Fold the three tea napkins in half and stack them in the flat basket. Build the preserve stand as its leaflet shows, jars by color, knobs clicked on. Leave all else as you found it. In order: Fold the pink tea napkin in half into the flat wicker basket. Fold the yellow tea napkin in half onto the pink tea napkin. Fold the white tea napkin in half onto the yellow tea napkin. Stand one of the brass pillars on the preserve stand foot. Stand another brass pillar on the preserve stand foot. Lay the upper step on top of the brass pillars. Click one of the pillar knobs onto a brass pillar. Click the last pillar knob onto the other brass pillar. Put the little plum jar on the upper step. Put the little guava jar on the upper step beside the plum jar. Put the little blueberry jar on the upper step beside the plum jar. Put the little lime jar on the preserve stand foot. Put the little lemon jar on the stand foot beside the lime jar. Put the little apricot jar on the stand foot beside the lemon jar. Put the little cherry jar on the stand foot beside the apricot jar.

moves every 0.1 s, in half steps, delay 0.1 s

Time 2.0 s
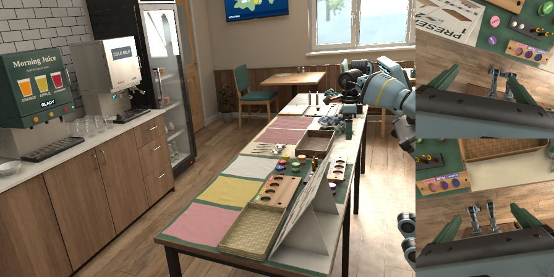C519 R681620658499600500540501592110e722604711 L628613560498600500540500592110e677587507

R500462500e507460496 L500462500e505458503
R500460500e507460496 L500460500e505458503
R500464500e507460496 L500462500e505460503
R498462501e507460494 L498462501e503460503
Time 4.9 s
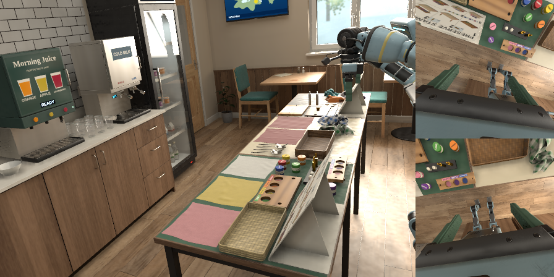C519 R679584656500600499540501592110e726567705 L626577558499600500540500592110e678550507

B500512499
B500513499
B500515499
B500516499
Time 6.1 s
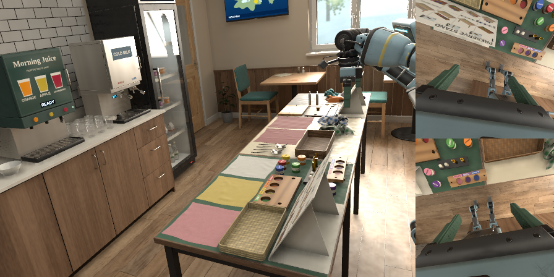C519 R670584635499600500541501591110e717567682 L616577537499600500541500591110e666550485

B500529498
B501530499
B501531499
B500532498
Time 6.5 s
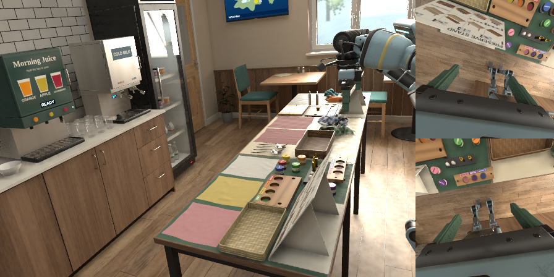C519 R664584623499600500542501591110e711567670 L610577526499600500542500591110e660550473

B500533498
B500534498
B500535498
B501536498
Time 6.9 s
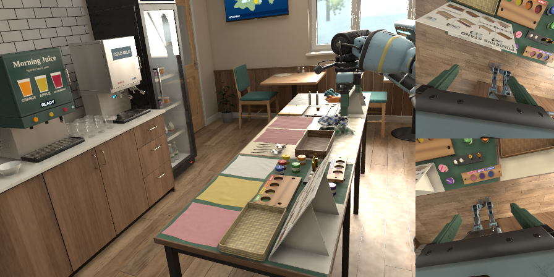C519 R659584611499600500542501591110e706567657 L604577514499600500542500591110e653550460

B501537498
B500538498
B500538498
B500539498
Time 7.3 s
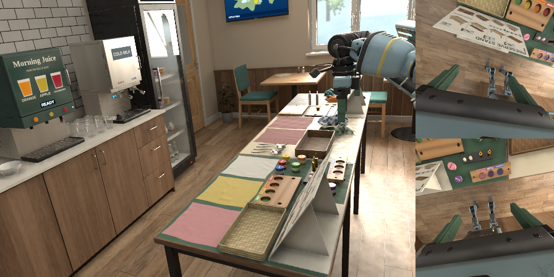C519 R652584596500600500543501590110e699567642 L596577500499600500543500590110e646550445

B501539497
B501539497
R498500501 B500539498
B500540498
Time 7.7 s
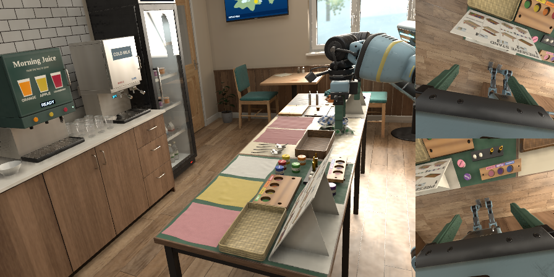C519 R644584581500600500543501590110e693567626 L588577485499600500543500590110e637550430

B500540498
B501540498
B501540498
B500541497
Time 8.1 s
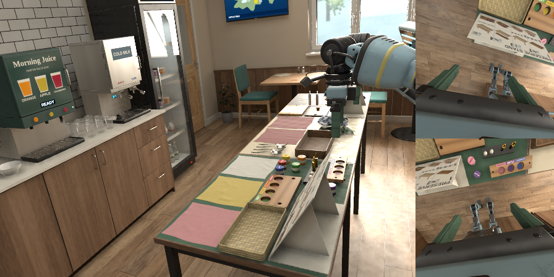C519 R637584566499600500544501590110e685567611 L581577470499600500544500590110e629550415

B500540497
B500540498
B501540498
B501540498
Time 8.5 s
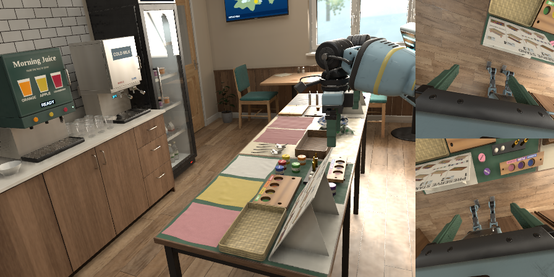C519 R630584550499600500545501590110e678567595 L573577455499600500545500589110e620550400

B500539498
B500538498
B500538498
B501538498
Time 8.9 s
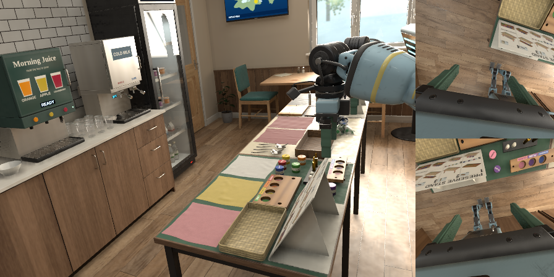C519 R622584535499600500545501589110e671567580 L565577440499600500545500589110e612550385

B501537498
B500536498
B500535498
B500534498
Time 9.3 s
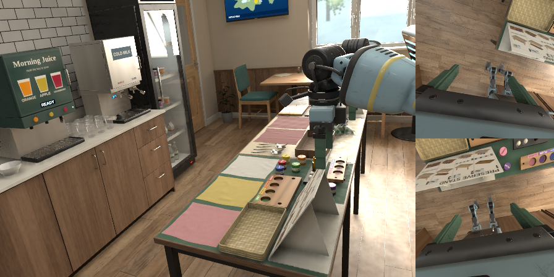C519 R615584521500600500546501589110e664567566 L556578427499600500546500589110e604550371

B501534498
B501533498
B500531498
B500530498
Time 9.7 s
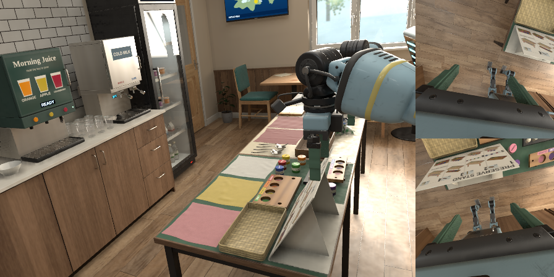C519 R608584509500600500546501589110e658567553 L549578415499600500546500589110e597550359

B500529498
B500528498
B500527499
B501526499
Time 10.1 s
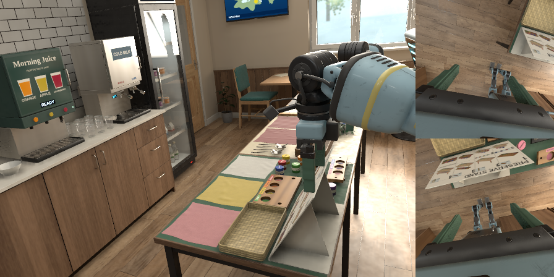C519 R603584498499600500547501588110e653567542 L543577404499600500547500588110e591550349

B501525499
B500523498
B500521499
B500520499
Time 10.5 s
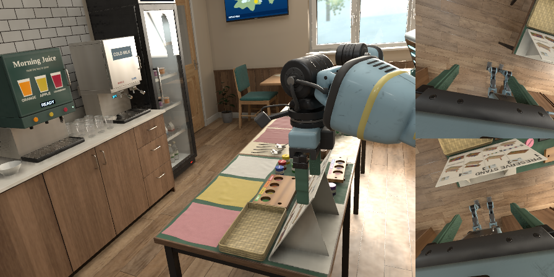C519 R598584489500600500547501588110e648567533 L538578395499600500547500588110e585550340

B500518499
B500517499
B500515499
B500514499
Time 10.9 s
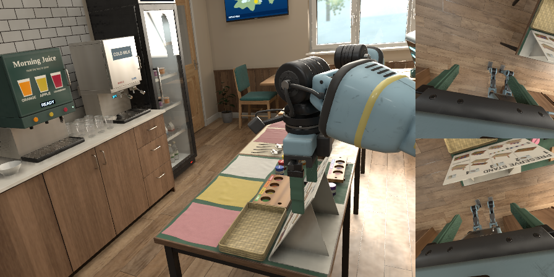C519 R594584482499600500547501588110e645567527 L534577389499600500547500588110e581550333

B500512499
B500511500
B500509500
B500507499
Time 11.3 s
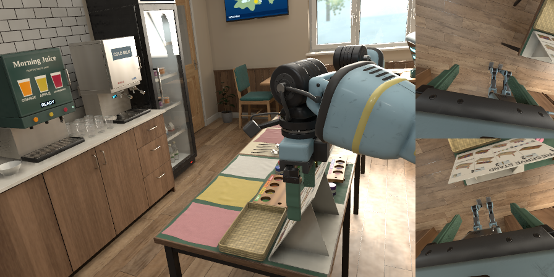C519 R592584478499600500548501588110e643567522 L532577384499600500548500588110e579550329

B500505499
B500504500
hold
hold
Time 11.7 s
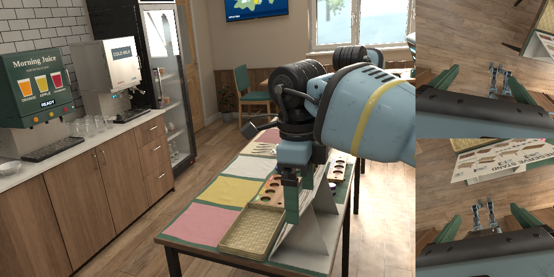C519 R591584476499600500548501588110e642567521 L531577383499600500548500588110e578550328

B500501498
B500504495
B500506492
B500508490
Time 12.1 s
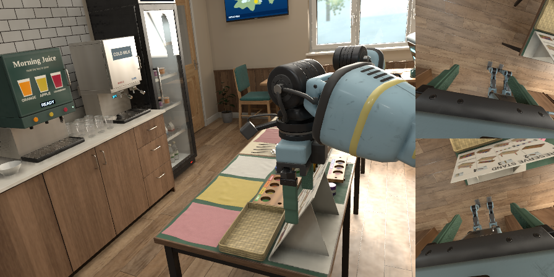C519 R592584476499600499549501587110e643567520 L530577384499600500549500587110e576550328

B501510488
B501512485
B500514482
B500515480
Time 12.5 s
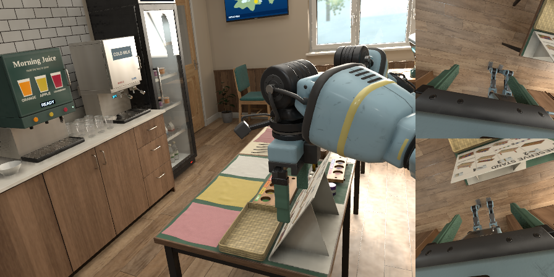C519 R592584475499600500552501585110e646567517 L527577385499600500552500585110e570550328

B500517478
B500519475
B501521473
B501523471
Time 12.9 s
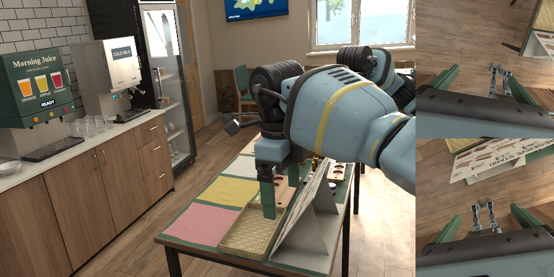C519 R594584474499600500558501581110e650567511 L523577389499600500558500581110e561550328

B501524469
B501526467
B501527465
B501529462
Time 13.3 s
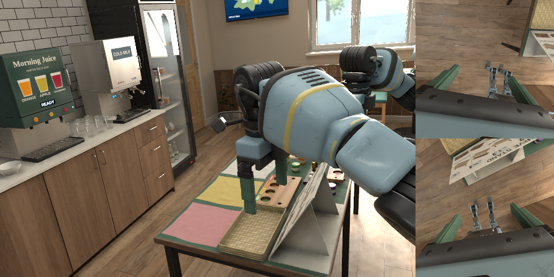C519 R595584472499600500566501575110e656567503 L516577394499600500566500575110e548550330

B501530461
B501532460
B501533458
B501534456
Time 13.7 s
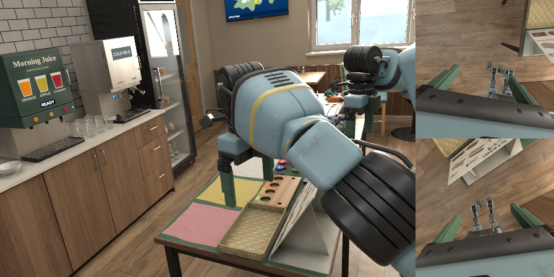C519 R597584469499600500574501567110e661567492 L509577401499600500575500567110e533550334

B501534455
B502536454
B502537452
B502537452
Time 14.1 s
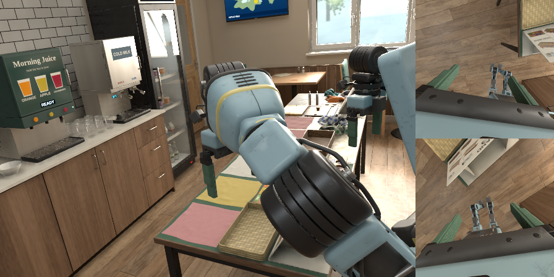C519 R599584465499600500583501556110e665567479 L502577411499600500583500556110e516550341

B501538451
B501539450
B502539449
B502539449
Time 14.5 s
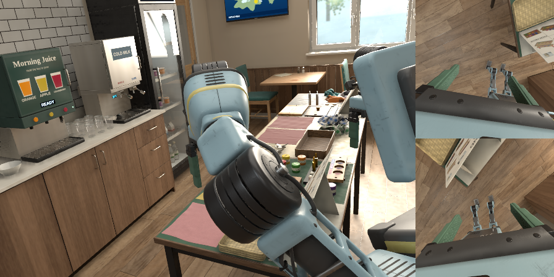C519 R600584461499600500591501542110e668567464 L496577422499600500591500542110e499550351

B502540449
B502540449
B502540449
B502540448
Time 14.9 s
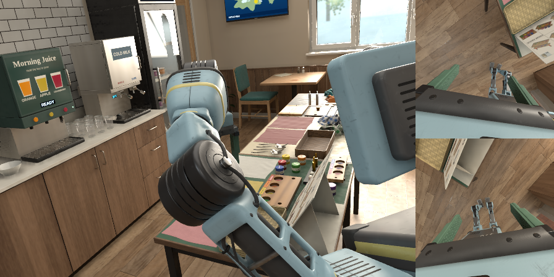C519 R600584456499600500596501527110e668567449 L491577434500600500596500527110e483550364

B502540448
B502539449
B502539449
B502539450
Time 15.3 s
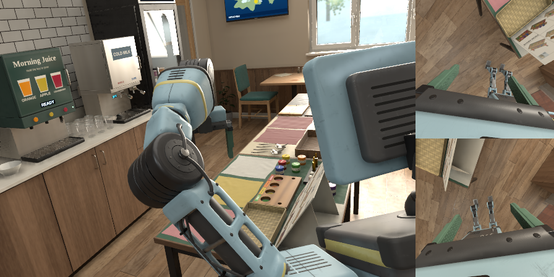C519 R600584452499600500599501512110e666567434 L489577447500600500599500512110e470550379

B502538451
B501537452
B501537453
B501536454
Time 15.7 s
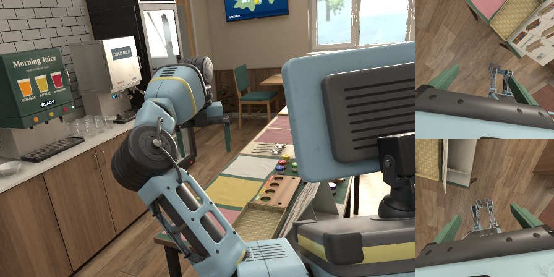C519 R599584448499600500600501497110e662567420 L489577460500600500600500497110e460550395

B502535454
B502534456
B501533458
B501532459
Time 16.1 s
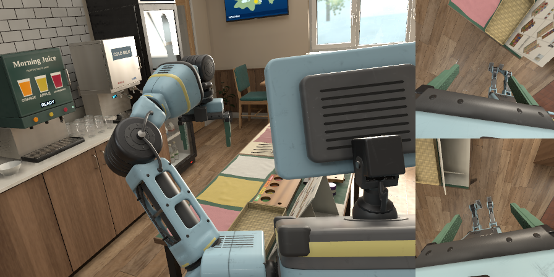C519 R598584444499600500599501483110e656567408 L490577472500600500599500483110e453550411

B501530460
B501529463
B501528465
B501526466
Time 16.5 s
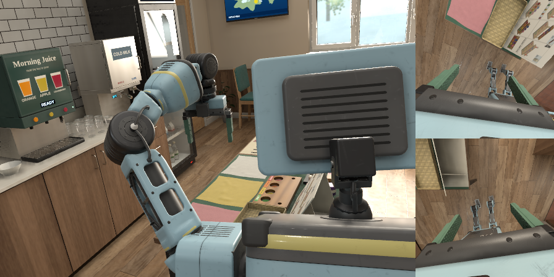C519 R596584441499600501596501471110e650567399 L493577481500600501596500471110e448550426

B501524468
B501523470
B500521473
B500520475
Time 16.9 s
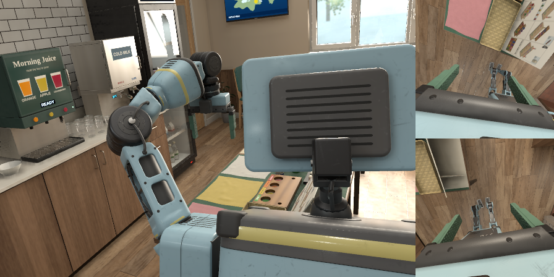C519 R595584439499600501592501462110e644567392 L496577489500600501592500462110e446550437

B500518477
B500516479
B500514482
B501512485
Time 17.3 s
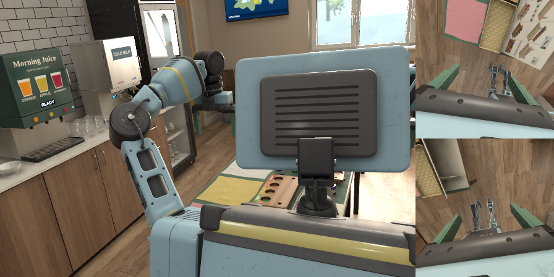C519 R594584437500600501590501456110e640567387 L498577494500600501590500456110e445550446

B501510487
B500508489
B500506492
B500504495
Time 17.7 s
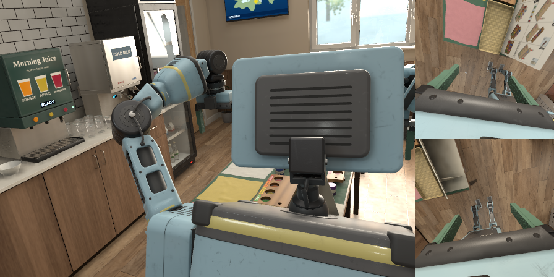C519 R593584437500600500588501452110e638567385 L500577497500600500588500452110e445550450

B500502497
hold
hold
hold
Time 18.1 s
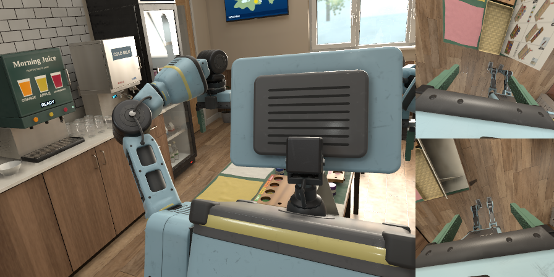C519 R593584436500600501588501452110e637567385 L500577497500600501588500452110e445550451

hold
hold
B500501500
B500503500
B500505500
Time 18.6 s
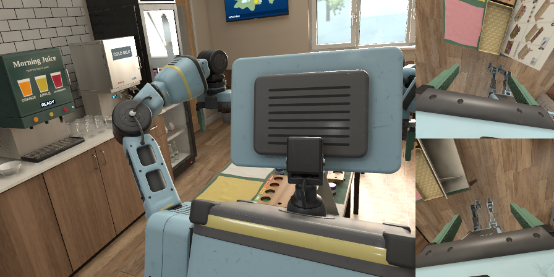C519 R593584436500600501588501452110e637567385 L500577497500600501588500452110e444550451

B500508500
B500510500
B500512500
B500514500
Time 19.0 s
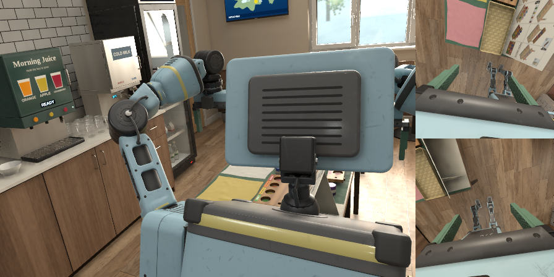C519 R589584438500600501588501452110e633567387 L496577500500600501588500452110e441550453

B500516500
B500518500
B500520500
B500521499
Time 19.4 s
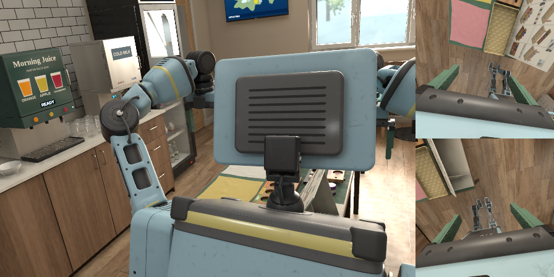C519 R582584442500600501588501452110e626567391 L489577503500600501588500452110e434550457

B500523499
B500525500
B500527500
B500529500
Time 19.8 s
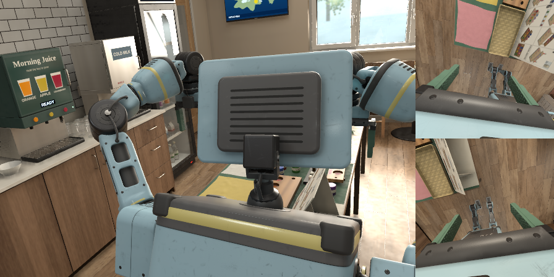C519 R573584447500600501587501452110e617567396 L480577509500600501587500452110e425550462

B500530500
B500531500
B500533500
B500534499
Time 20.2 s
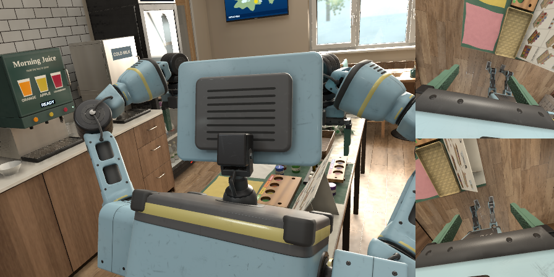C519 R561584454500600501587501452110e605567403 L468577515500600501587500452110e412550469

B500535499
B500536500
B500537500
B500538500
